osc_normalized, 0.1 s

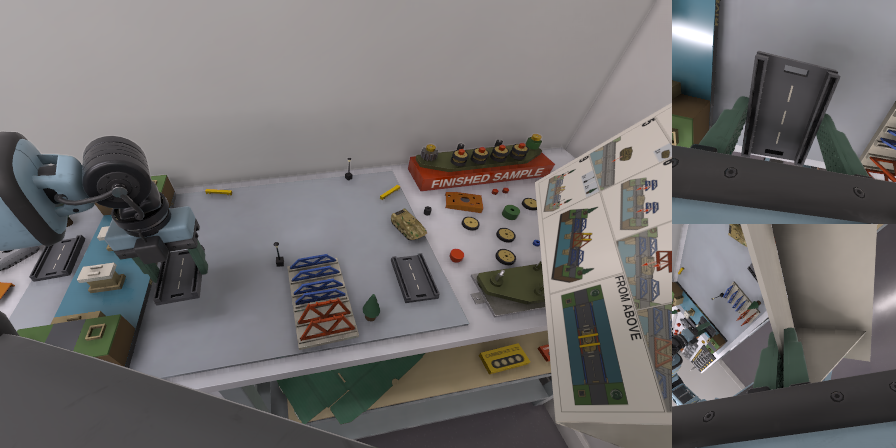R 479 -365 1256, 5 51 -86, -7 -86 -51, 3. L 374 365 960, 0 -2 -100, 46 -89 1, 67. Base. Head 15 46. Camera 137 21 1404, 67 18 -72, 26 -97 0

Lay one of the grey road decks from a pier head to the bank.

[0.000, 0.000, 0.000, 0.000, 0.000, 0.000, 0.94, -0.059, 0.132, 0.007, 0.004, 0.009, -0.009, -0.12, 0.000, 0.000, 0.000, 0.000, 0.000]
